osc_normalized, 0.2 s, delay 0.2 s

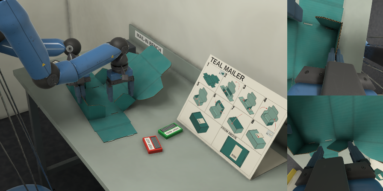R 503 -108 84, 2 0 -100, 100 1 2, 81. L 361 -26 54, 0 -34 -94, -100 0 0, 7. Base. Camera -95 -1494 1055, 38 75 -54, 89 -45 1

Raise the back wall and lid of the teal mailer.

[-0.110, -0.001, -0.008, 0.000, 0.000, 0.000, -0.70, 0.000, 0.000, 0.000, 0.000, 0.000, 0.000, 0.98, 0.000, 0.000, 0.000]
